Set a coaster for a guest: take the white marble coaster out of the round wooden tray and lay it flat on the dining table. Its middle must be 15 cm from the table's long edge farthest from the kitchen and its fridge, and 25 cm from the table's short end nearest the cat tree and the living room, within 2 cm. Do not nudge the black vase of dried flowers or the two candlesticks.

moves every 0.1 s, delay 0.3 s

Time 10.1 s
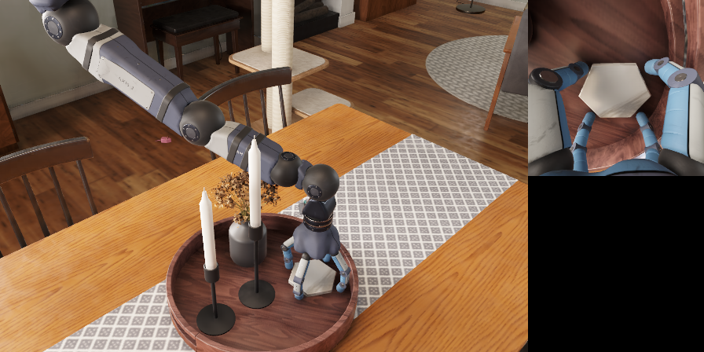C535 R528702439500600500585500447107t500440647i563499647m500563647r437500647e469622467

Rt500518498i474500496m500473496r527501496
Rt500524496i465500493m500465492r535501493
Rm499465492
Rt500521497m499467493
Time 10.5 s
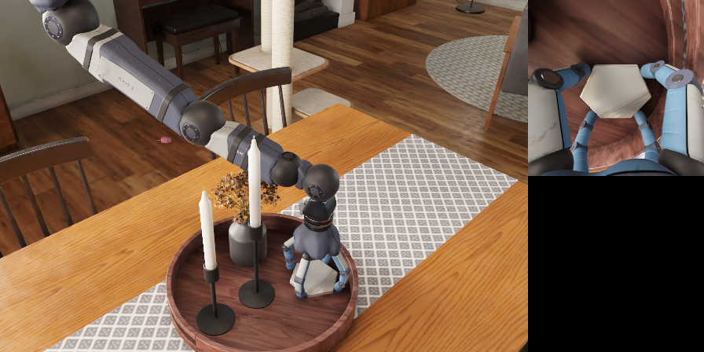C535 R528702439501600500585499447099t500442647i557500647m500557647r443499647e469622467

Rt500519497i469499494m498469494r531501494
Rt500518498i470499495m498470495r530502495
Ri471499495m498471495r529502495
Rt500517498i472499495r528502495
Rm498472495
R498500501
R498493501e501491500
R499484501e501480500
R501475499e500478501
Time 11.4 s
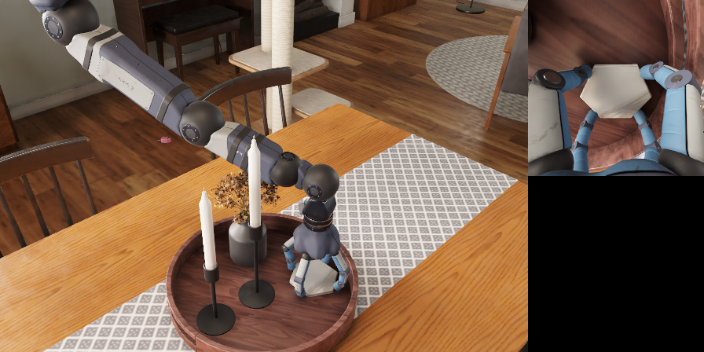C535 R528702439501600500585499447095t500445647i555500646m501555647r445499646e469622467

R500474500e499481501
R500476500e499480501
R501481500e501477500
R500490500r528503496e503482499
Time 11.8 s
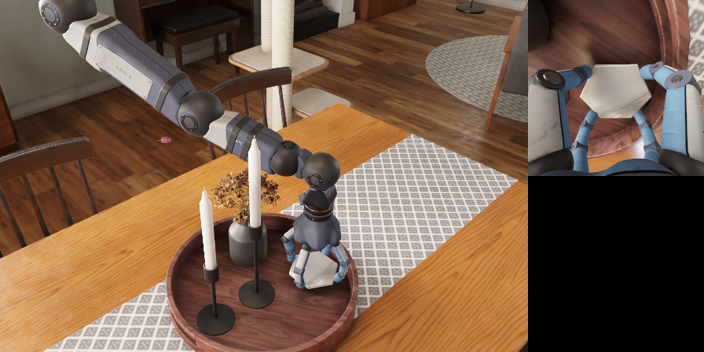C535 R527694439500600500585500447095t500445647i555500646m501555647r445499646e468617467

hold
hold
hold
hold
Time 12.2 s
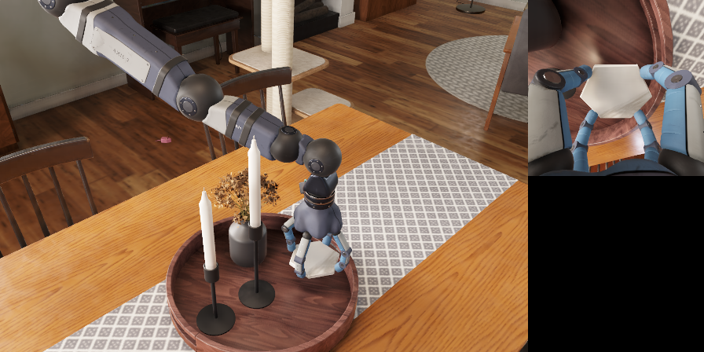C535 R527688439500600500585500447095t500445647i555500646m501555647r445499646e469608467

R504496503
R508492508500501500500
R514486517500503500500i472498495m497471495r528504495
R519482526500505500500
R524481538500508500500
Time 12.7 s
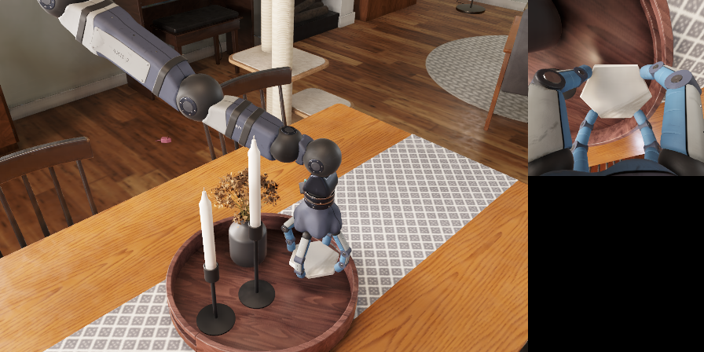C535 R528687440500600500585500447095t500445647i555500646m501555647r445499647e469607467

R524482548500511500500
R522488556500513500500
R517494561500515500500
R513498563500516500500
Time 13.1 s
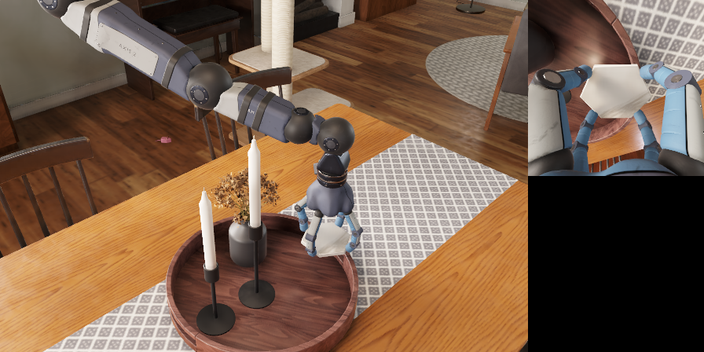C535 R535681451500600500580500440095t500445647i555500646m501555647r445499647e474603473

R509500563500517500500
R507499563500518500500
R503499563501519500500
R500499563501519500500
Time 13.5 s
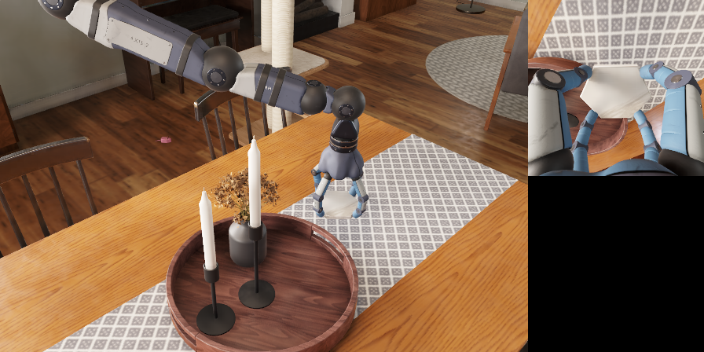C535 R543678477500600499565500424095t500445647i555500646m501555647r445499647e479601488

R497500563500519500500
R495499564500519499500
R491499562500519499500
R487500561500519500500
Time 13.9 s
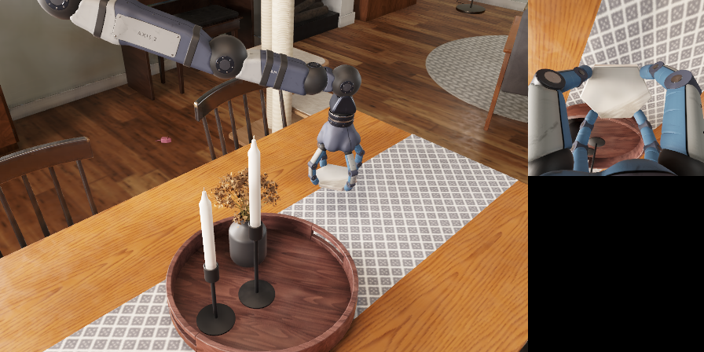C535 R545677505499600500541500409095t500445647i555500646m501555647r445499647e480600502

R485500562500518500500m496471495r528505495
R482499561501517500500
R478499560501515500500
R477500556500513500500
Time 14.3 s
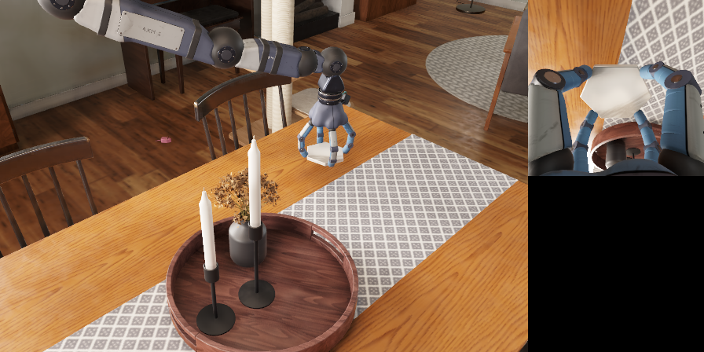C535 R541678533500600499513499401095t500445647i555500646m501555647r445499647e477600518

R476500552500512500500
R479499542500509500500
R482500532500506500500
R489499521501504500500
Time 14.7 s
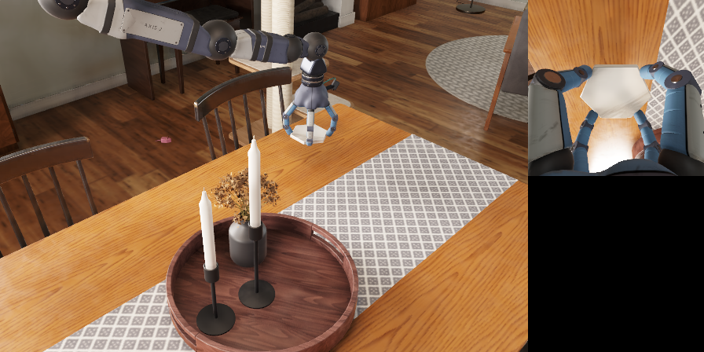C535 R531678559500600500490500401095t500445647i555500646m501555647r445499647e472601532

R493499512
R497500504
R499500502
hold
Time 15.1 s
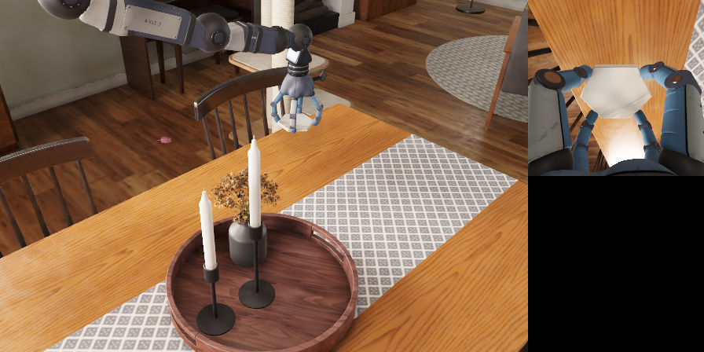C535 R523677574500600500479500402095t500445647i555500646m501555647r445499647e468600539

R501499500
hold
hold
R500503500e500502502
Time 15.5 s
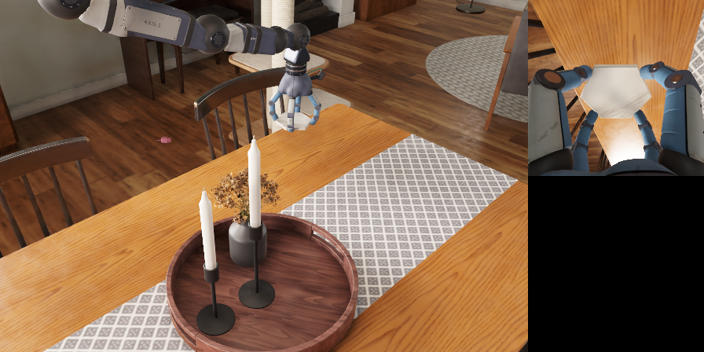C535 R523678575500600500479500402095t500445647i555500646m501555647r445499647e468601539

R500510500e500509502
R500518500e501512503
R501522500e503509504
R501520501m495471495r528506495e502512503
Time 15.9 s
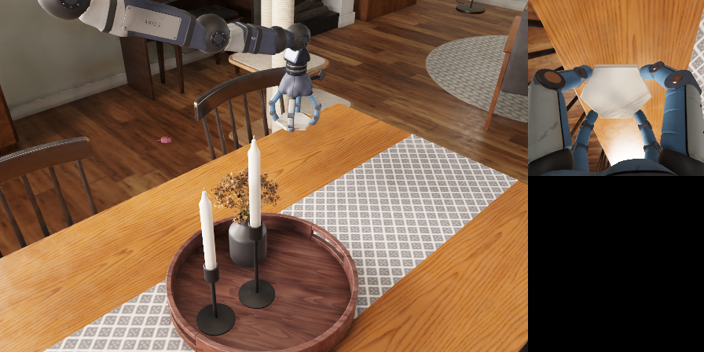C535 R523678575500600500479500402095t500445647i555500646m501555647r445499647e468601540

R501518501500500500500e500517501
R500519500e500519501
R500519500e500519501
R501518500e500518501
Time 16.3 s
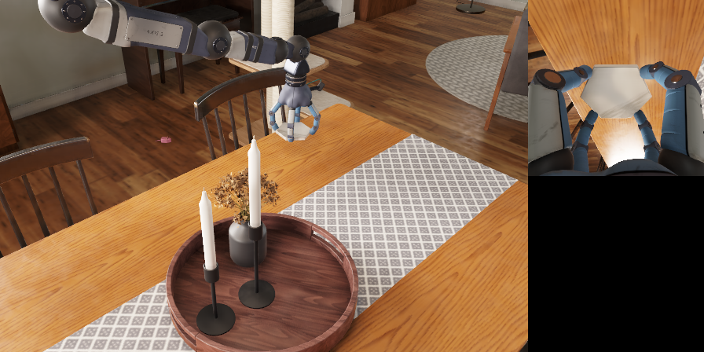C535 R523687575500600500479500402095t500445647i555500646m501555647r445499647e468606540

R501519500e500520500
R501520501e500520501
R500520500e499524500
R500515501e497529499
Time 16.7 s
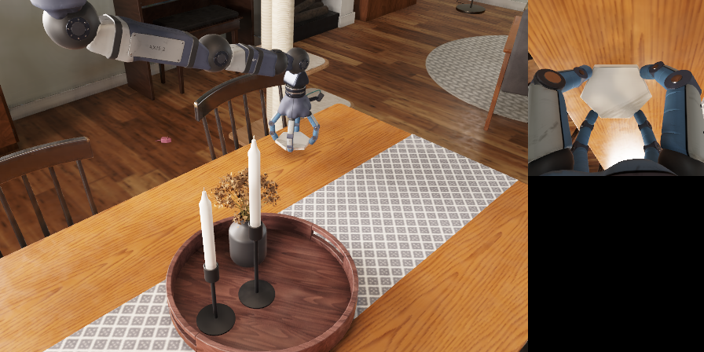C535 R523696575500600500479500402095t500445647i555500646m500555647r445500647e469614541

R500509500e497523498
hold
hold
hold
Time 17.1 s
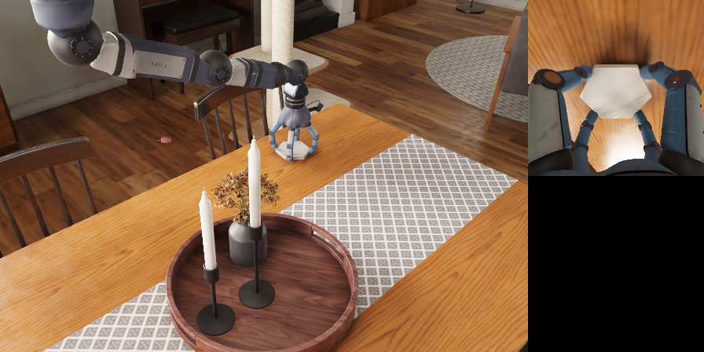C535 R523704575500600500479500402095t500445647i555500646m500555647r445500647e468625540

hold
R500500500t500513499i479498498m497478497r522503497
R501500500t500504500i493499500m499492500r507502500
R502499501501500499500t500499500i501500500m500501500r499500500
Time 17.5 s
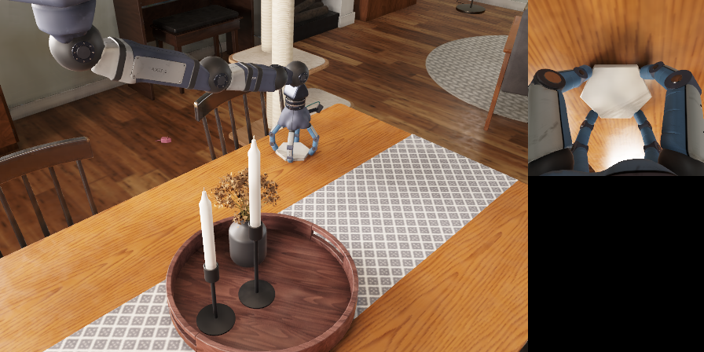C535 R523704575500600500479500402095t500445647i555500646m500556647r445500647e468627540

R504499502501500498500
R507498504502500496500t500499500m500501500
R511497507504500494500i501500500r500501500
R513497508505500493500t500497500i503500500m500502500r498500500
R517496511506500491500t500494500i507500500m500506500r493501500
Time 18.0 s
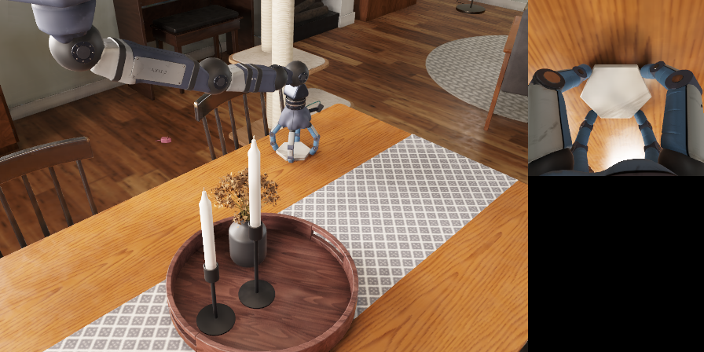C535 R524704576501600501479501402099t500443647i557500647m500557647r442499647e467628540

R519495513506500490500t500493500i507500500m500508500r492500500
R520496513507500489500
R521495514508500488500t500498500r498500500
R521495513507500488500m499500500
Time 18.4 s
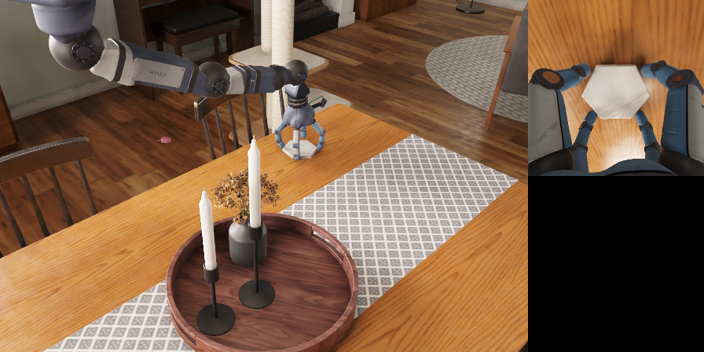C535 R530703580512599508479510403104t500440647i559500647m500560647r440500647e466631539

R521496513507500488500r502500500
R521496513508500489500m499498500
R518497511507500490500m500497500r503500500
R516498510506500491500m500496500r503500500
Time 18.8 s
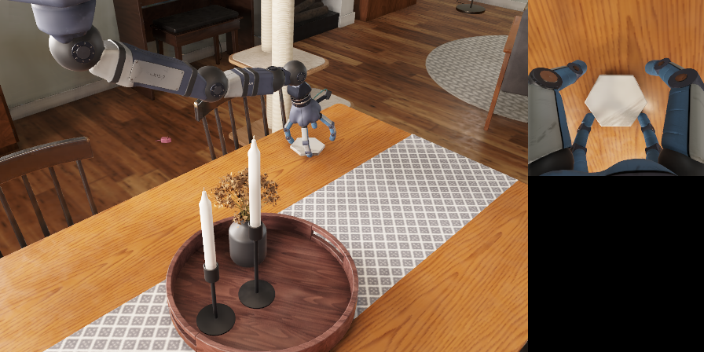C535 R539700585528594518482523404116t500436647i564500647m500568647r433500647e465633539

R511499508504500493500m500496500r504500500
R507499504503500496500m500496500
R503499502502500498500r503501500
Rm499496500r503501500
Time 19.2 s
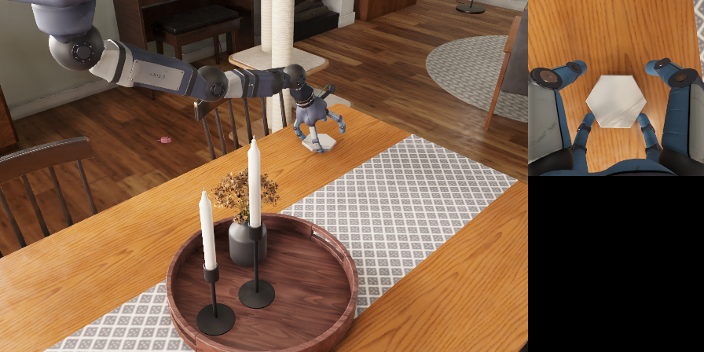C535 R547699591542587526486535407115t500436647i564500647m500567646r434500646e465633539

Rm499496500
Rr503502500
Rt500498500i502500500m499498501r501502501
R499496499t500495500i505500500m499502501r497502501
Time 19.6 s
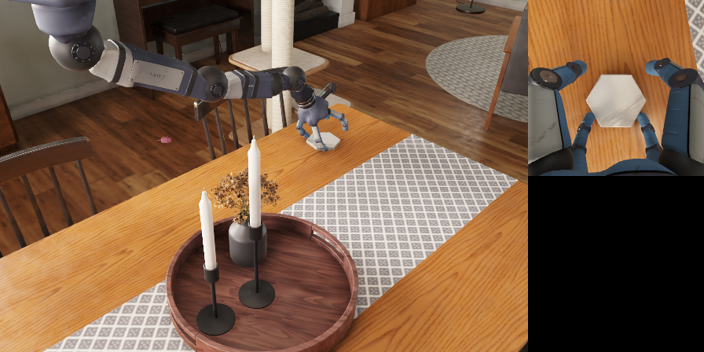C535 R549698592545584529487538408114t500436647i564500647m501566646r435499646e465633539

R497489498t500491500i509500500m498507501r492502501
R494479497t500489500i511500500m499512500r488501500
R492471496t500491500i512500500m500513500r488499500
R492466495t500493500
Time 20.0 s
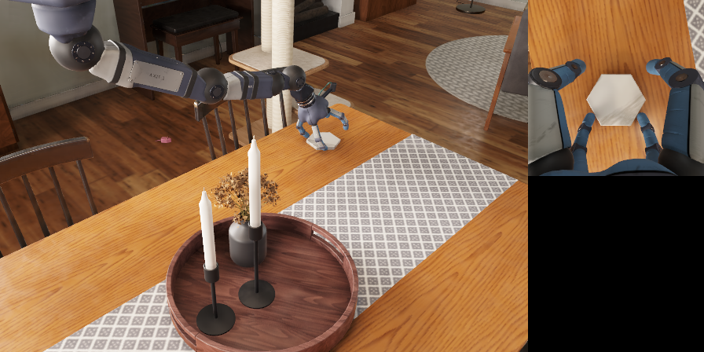C535 R549697592545584529488538408117t500433647i567500647m500566647r433501647e465634538

R493464495m501504500
R494466496t500497500
R495469497t500499500
R496476497
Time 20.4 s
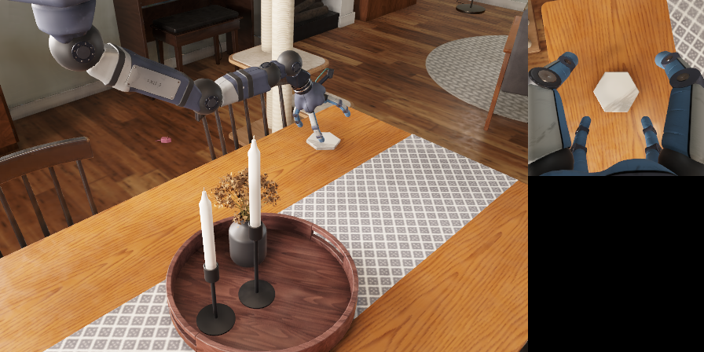C535 R546684590545584529488538408142t500422647i580500647m499580647r420500647e462641536

R498485498
R499494499
R500498500
hold
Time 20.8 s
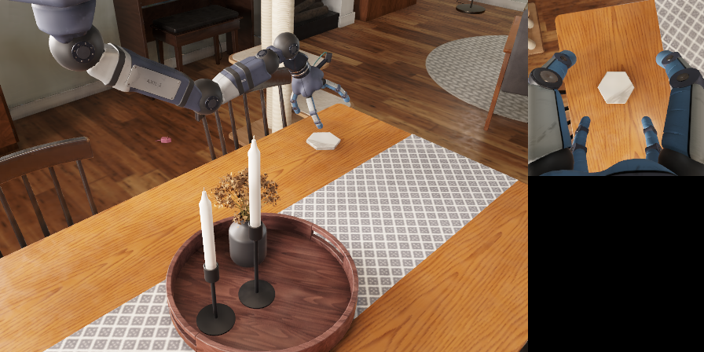C535 R543672588545584529488538408144t500420647i580500647m500580647r420500647e462641536

hold
hold
hold
hold
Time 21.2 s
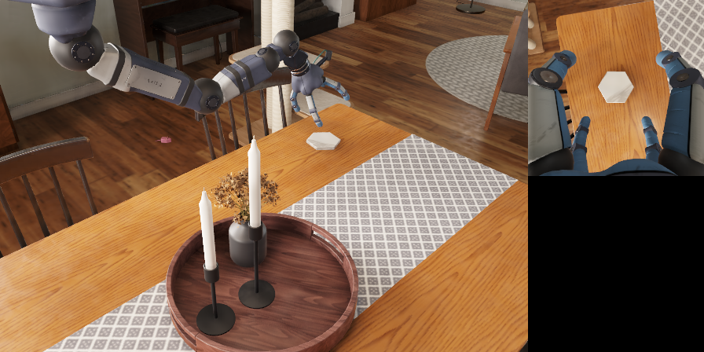C535 R543671588545584529487538408144t500420647i580500647m500580647r420500647e462640536

hold
hold
hold
hold
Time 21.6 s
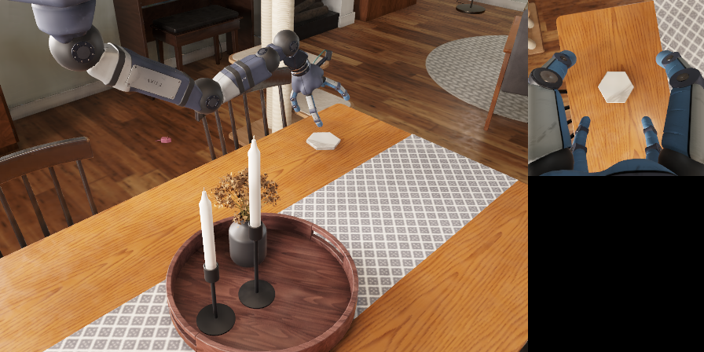C535 R543671588545584529487538408144t500420647i580500647m500580647r420500647e462640536

hold
hold
hold
hold
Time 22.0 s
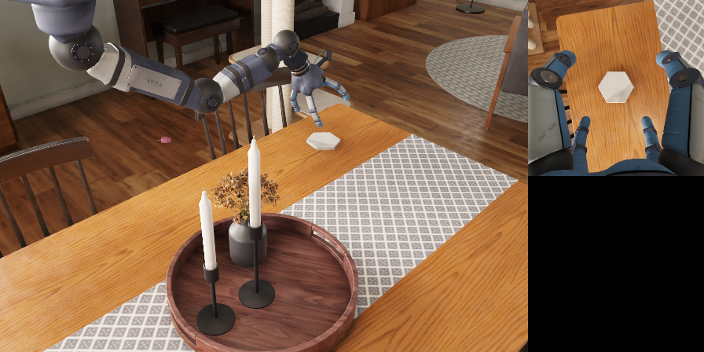C535 R543671588545584529487538408144t500420647i580500647m500580647r420500647e462640536

done
